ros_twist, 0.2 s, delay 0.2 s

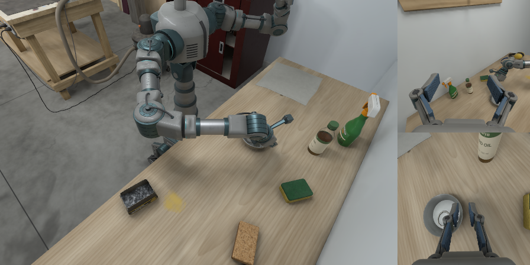R 591 -184 982, 20 59 -78, 86 -49 -14, 22. L 463 134 1371, 79 -61 -7, -60 -76 -24, 96. Base. Camera 656 -752 1632, -37 51 -77, 80 60 1

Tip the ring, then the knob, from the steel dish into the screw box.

right_twist: {linear: {x: 0.007, y: -0.003, z: -0.016}, angular: {x: 0.39, y: 0.24, z: 0.84}}
right_gripper: {position: 0.022}
left_twist: {linear: {x: 0.001, y: -0.002, z: 0.000}, angular: {x: 0.00, y: 0.00, z: 0.00}}
left_gripper: {position: 0.096}
cmd_vel: {linear: {x: 0.000, y: 0.000}, angular: {z: 0.00}}
